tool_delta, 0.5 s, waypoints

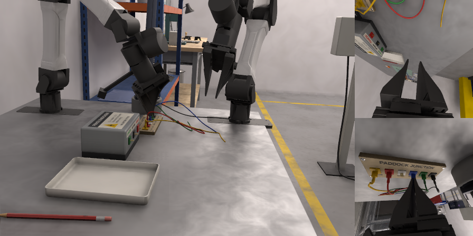R -71 269 973, 46 87 17, -35 0 94, 3. L 94 178 851, -25 82 -52, 96 14 -25, 24. Camera 1168, 1 28 96, 100 -4 0

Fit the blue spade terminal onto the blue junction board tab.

R501503499498500501516 L500500500500500500500
